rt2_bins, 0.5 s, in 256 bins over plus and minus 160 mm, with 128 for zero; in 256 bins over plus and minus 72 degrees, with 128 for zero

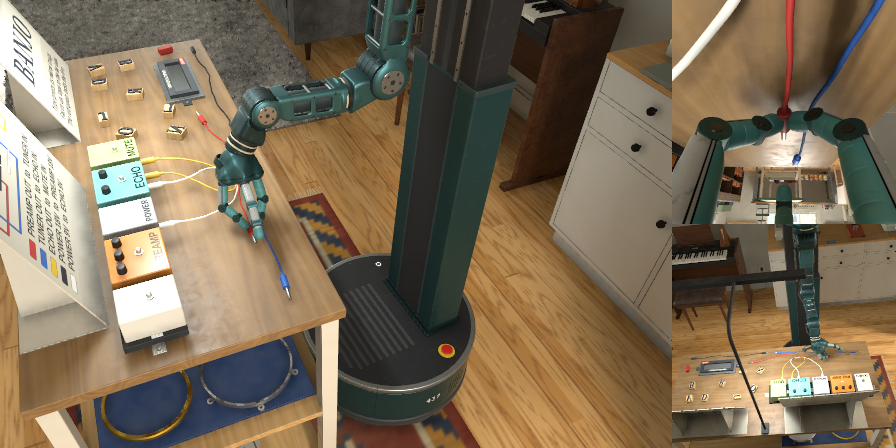R 414 56 843, 6 46 -89, -81 54 22, 61, tips 0 -10 148, 11 6 150, -81 47 146. Base. Camera 675 926 1668, -35 -65 -68, -89 46 1

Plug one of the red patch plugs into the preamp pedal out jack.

0 137 115 163 129 128 78 130 128 128 128 128 128 128 128 128 128 128 128 128
